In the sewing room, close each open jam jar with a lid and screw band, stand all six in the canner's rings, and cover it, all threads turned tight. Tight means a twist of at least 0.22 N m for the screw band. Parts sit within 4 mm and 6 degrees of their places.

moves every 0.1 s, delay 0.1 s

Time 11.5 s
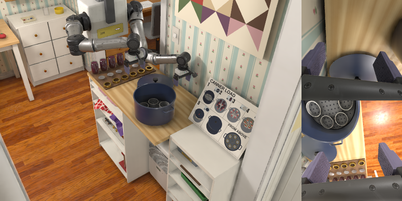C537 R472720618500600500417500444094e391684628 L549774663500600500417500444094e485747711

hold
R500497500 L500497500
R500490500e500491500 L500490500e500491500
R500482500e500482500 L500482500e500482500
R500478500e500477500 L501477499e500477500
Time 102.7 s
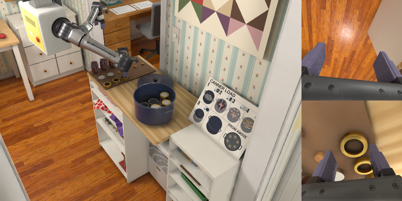C537 R447793718500600501540500408064e454720641 L385760862500600500565500424094e359741790

hold
hold
R500508501499500501500
R500517501
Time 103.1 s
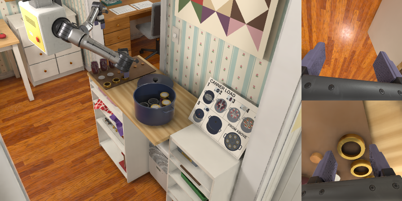C537 R447793718500600501541500409064e454720641 L385760862500600500565500424094e359741790

R499519501
R499515500500500500460
R500508500500500500460
R500503500500500500460
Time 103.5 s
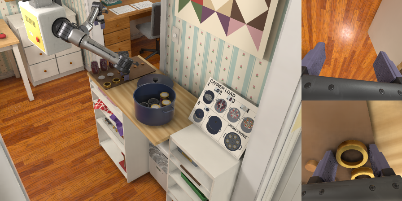C537 R447800718499600500541500409064e453724643 L385760862500600500565500424094e359741790

R500500500500500499460
R500500500500500500490
R500500500500500500490
R500498501500500500490
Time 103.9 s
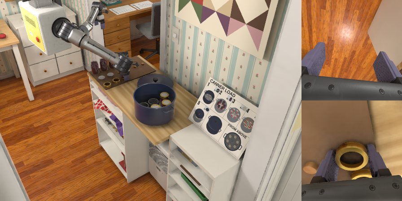C537 R447801718500600500541500409056e453724643 L385760862500600500565500424094e359741790

R498485504500498500500
R494471510500493500500
R487462520500481500500
R479459530500469500500
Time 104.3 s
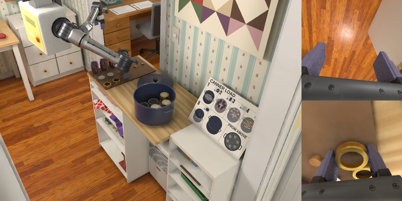C537 R446795720500600500545500411056e454722644 L385760862500600500565500424094e359741790

R475460536500464500500
R473463538499463500500
R472469541499463501500
R471476542500464501500
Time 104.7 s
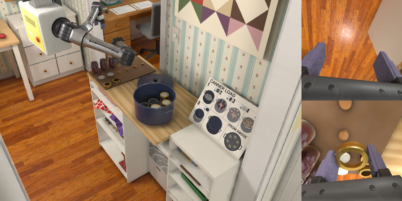C537 R436778735500600500583500444056e458717658 L385760862500600500565500424094e359741790

R470485542500466500500
R472493539501469500500
R478498531501476500500
R485499522500483500500
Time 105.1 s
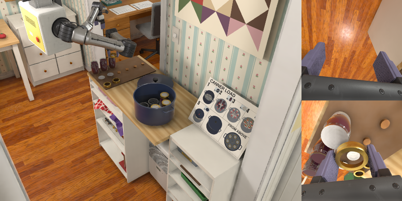C537 R424771753500600499600500491056e458716679 L385760862500600500565500424094e359741790

R492499511500492500500
hold
R500500500500500500500
hold
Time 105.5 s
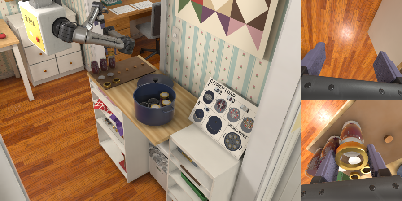C537 R420770759500600500600500507056e456715686 L385760862500600500565500424094e359741790

R500501500
R500507500
R500513499
R499514500
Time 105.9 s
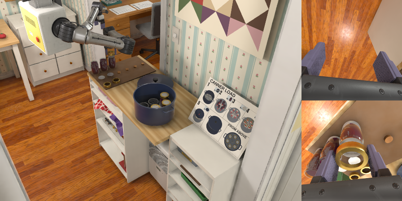C537 R420771759500600499600500507056e456716686 L385760862500600500565500424094e359741790

R500513500501500500500
R500512500
R500510500
R500505500
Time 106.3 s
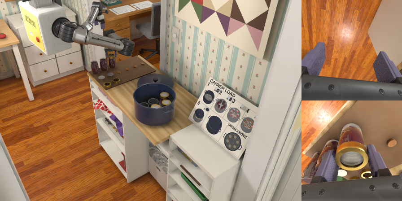C537 R420777758500600500600500507056e455719686 L385760862500600500565500424094e359741790

R500504500
hold
hold
R500504500500523500500
R500505499500546500500
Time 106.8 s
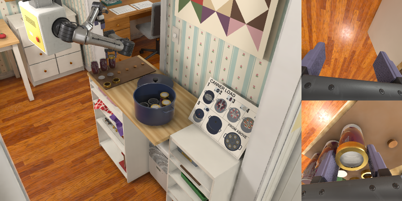C537 R420778759500600500600500503056e455719686 L385761862500600500565500424094e359741790

R500505499500556500500
R500505499500557500500
R500505499500557500500e490521494
R500505499500557500500e489522494
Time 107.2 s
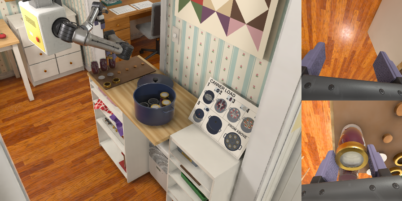C537 R420778759500600500564500423056e452727683 L385760862500600500565500424094e359741790

R500505499500557500500
R499505499500557500500
R499505499500557500500
R499505499500557500500
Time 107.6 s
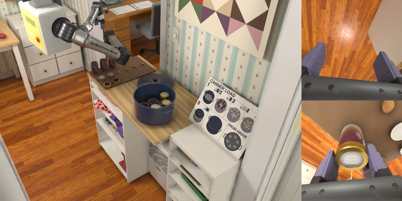C537 R420778759500600500496500400056e449732682 L385760862500600500565500424094e359741790

R499505499500557500500e485522495
R499505499500557501500e483523496
R499505499500557501500e486518496
R499505499500557500500e491510498
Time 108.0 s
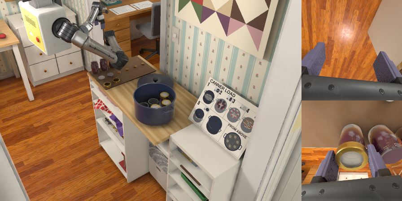C537 R420778759500600500423500436056e443740680 L385760862500600500565500424094e359741790

R499505499499556500500e496505499
R499505499499557501500e498503499
R499505499500557500500e499502499
R499505499500557500500e499502499
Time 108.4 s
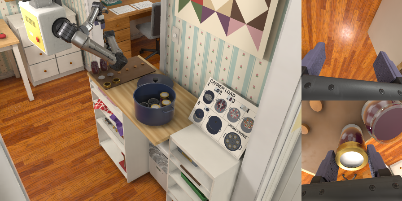C537 R420778759500600500401500514056e441743680 L385760862500600500565500424094e359741790

R499505499500557501500e498502499
R499505499500557501500e498502499
R499504499500557501500e500499500
R499504499500557501500e498502499
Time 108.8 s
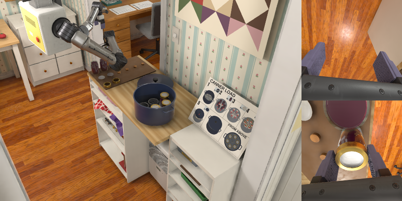C537 R420778759500600500444500583056e441743680 L385760862500600500565500424094e359741790

R499504499500557501500e498503499
R499505500500557501500e500501500
R499505500500557501500e495505499
R499504499500557500500
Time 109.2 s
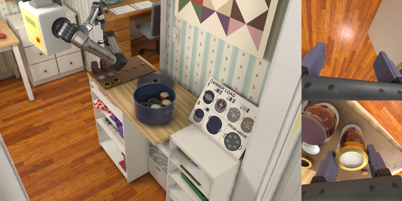C537 R420778759500600500524500597056e441743680 L385760862500600500565500424094e359741790

R499504499500557500500
R500504499500553500510
R500504499500534500508
hold
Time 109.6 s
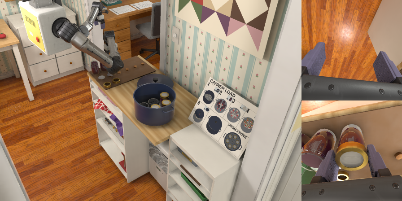C537 R420779759500600500585500553056e434749680 L385760862500600500565500424094e359741790

hold
hold
hold
R500498501500499500500
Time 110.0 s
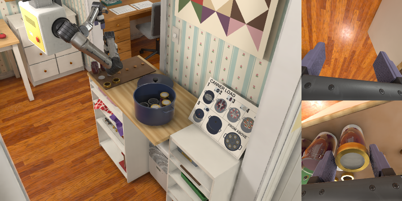C537 R419780758500600500587500549064e433751680 L385760862500600500565500424094e359741790

R500490501500493500500
R500483501500483500500
R501486501500467500500
R500495500500453500500e526473502
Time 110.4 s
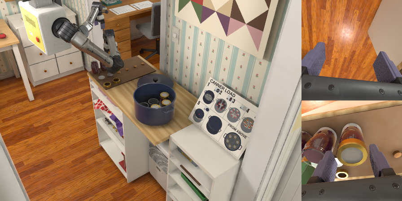C537 R419775759500600500577500564064e435749681 L385760862500600500565500424094e359741790

R500499500500447501500e527470501
R501500499500446501500
R500500500500446500500
R499500500500446500500
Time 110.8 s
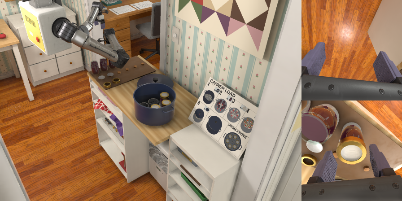C537 R420775758500600500510500600064e444738681 L385760862500600500565500424094e359741790

R500500500500446500500
R501500500500446501500
R501500500500446501500
R500500500501446500500
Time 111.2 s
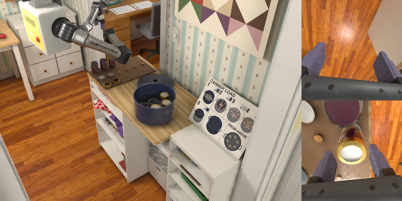C537 R420774759500600499435500576064e449731683 L385760862500600500565500424094e359741790

R500500500501446500500
R500500500500446500500
R500500500500446500500
R500499500500449500500
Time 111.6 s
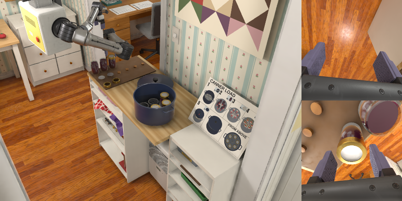C537 R420775759500600500400500505064e453724684 L385760862500600500565500424094e359741790

R500499500500468500500
hold
hold
R500501500500500501500
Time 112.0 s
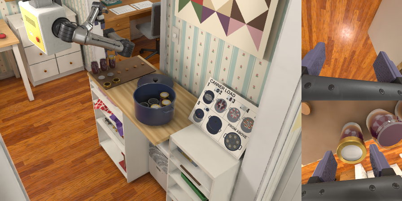C537 R420774759500600500405500468064e455720685 L385760862500600500565500424094e359741790

hold
hold
R500508500500500499500
R501515500500500499460
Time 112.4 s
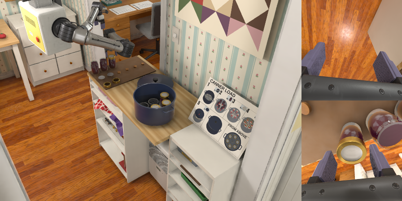C537 R420775759499600500405500467064e455720685 L385760862500600500565500424094e359741790

R500512500500500500460
R500504500500500500460
R500500500500500500460
R500500500500500500490
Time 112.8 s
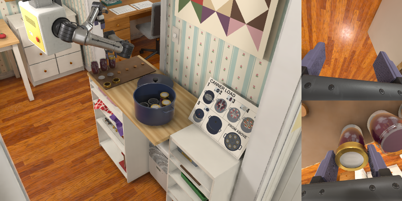C537 R420779759500600500406500467057e454722685 L385760862500600500565500424094e359741790

R500500500500500500490
R500501500500504500490
R500503499500522500500
R500506499500541500500
R500509498499550500500
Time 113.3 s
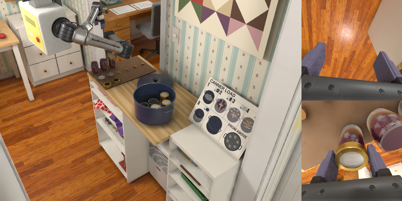C537 R420779759500600500401500488057e452725684 L385760862500600500565500424094e359741790

R499512498499552500500
R499514497499553499500
R499514496499554499500
R498513496499553500500
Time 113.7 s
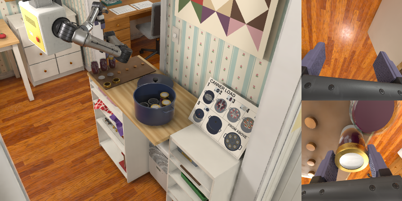C537 R420780759500600500420500560058e448732682 L385760862500600500565500424094e359741790

R498514495498553500500e489519495
R498514495498553500500
R498514495498553500500
R498514495498553500500
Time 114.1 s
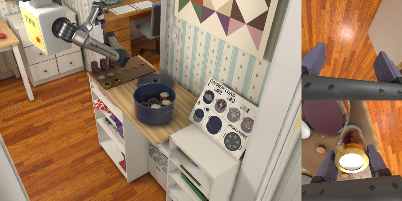C537 R420780759500600500486500599057e444739681 L385760862500600500565500424094e359741790

R498514495498553500500
R498514495498553500500
R498514496499550500500
R498514496498533500500
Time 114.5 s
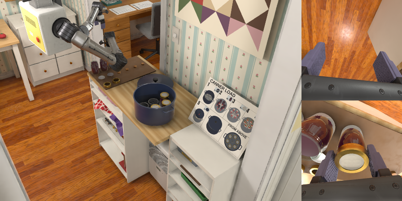C537 R420780758500600500551500586057e439745680 L385760862500600500565500424094e359741790

hold
hold
R498514496499502500500
hold
hold
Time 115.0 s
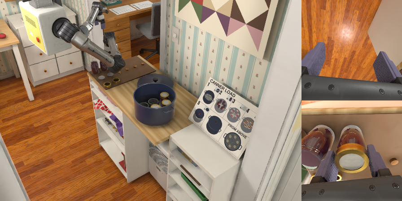C537 R420780758500600500572500569057e437747679 L385760862500600500565500424094e359741790

R502494491499493500500
R508476483500482500500
R518466470501472500500e533467473
R525469457501466500500e537459458
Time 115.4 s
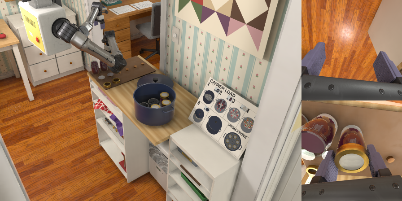C537 R421775753500600500559500581057e440745677 L385761862500600500565500424094e359741790

R527477448500463500500e530462447
R525482446499462500500
R526484448499462500500
R527483448500461500500
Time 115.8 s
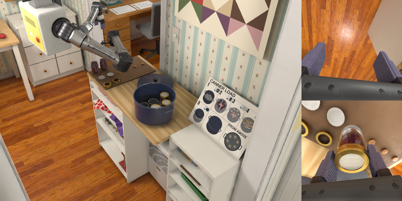C537 R432766731500600500509500600057e452729656 L385760862500600500565500424094e359741790

R527483447500462500500
R526483447500462500500
R526484448500462500500
R526484448500462500500
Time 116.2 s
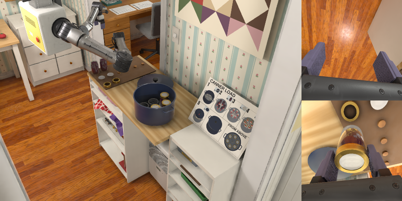C537 R443759709500600500453500588057e454714630 L385760862500600500565500424094e359741790

R526484447499462500500
R526484447499462500500
R526484448500463500500
R527484448500462499500
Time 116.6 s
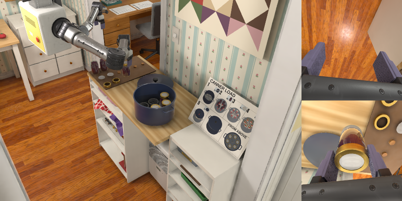C537 R454752686500600500413500550057e446696608 L385760862500600500565500424094e359741790

R527484447499462499500
R526484447499462500500
R526484448500462500500
R527485447500462500500
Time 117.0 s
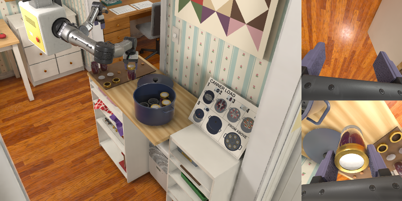C537 R465746663500600500400500496057e434678593 L385760862500600500565500424094e359741790

R527488447499462500500
R526490447499462500500
R524493450499464500500
R522495454500468499500e487493493
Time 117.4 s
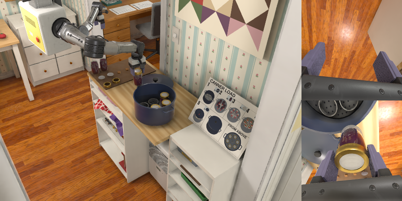C537 R476741640500600500417500444057e424666586 L385760862500600500565500424094e359741790

R518497464500475500500e491496495
R513497475500482500500e496498498
R506498488499490500500
hold
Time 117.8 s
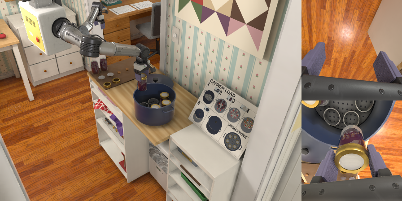C537 R482740626500600500440500420057e419664584 L385760862500600500565500424094e359741790

R500499500
hold
R501501500
R501512501501500500500
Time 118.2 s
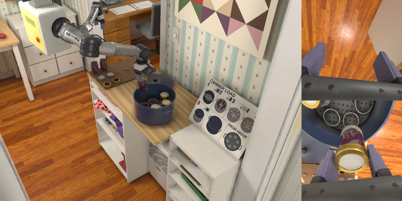C537 R482740626500600499441500419057e419664584 L385760862500600500565500424094e359741790

R502524501
R502535501
R501541500
R500543500
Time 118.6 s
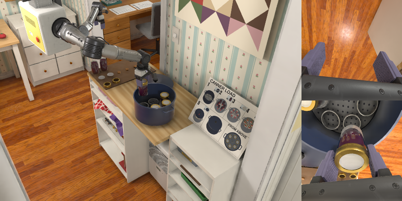C537 R483753626500600500441500419057e423667586 L385760862500600500565500424094e359741790

R500540500
R500533500
R501526500
R500518500
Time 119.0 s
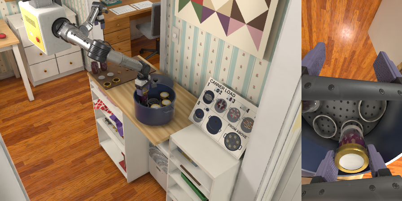C537 R483769627500600500441500419057e429673589 L385760862500600500565500424094e359741790

R500513500
R501510500
R501509500
R500508500
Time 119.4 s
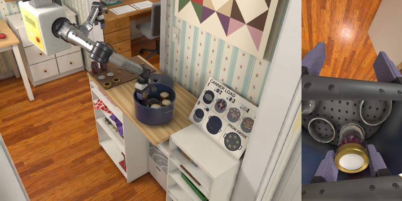C537 R483775627500600500441500419057e431677591 L385760862500600500565500424094e359741790

R500507500
R500505500
R500503500
hold
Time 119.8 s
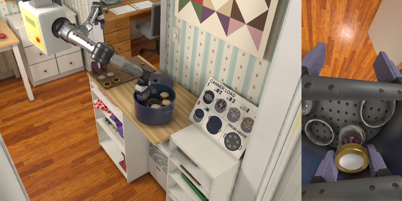C537 R483779627500600500441500419057e432679591 L385760862500600500565500424094e359741790

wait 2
R500501500500499500510
R501501500500499500505
R500501500500500500500
hold
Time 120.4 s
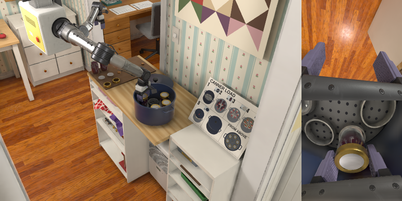C537 R483779627500600500441500419058e433679592 L385760862500600500565500424094e359741790

R499492499
R500475500
R497460506500498500500
R489454516500495500500
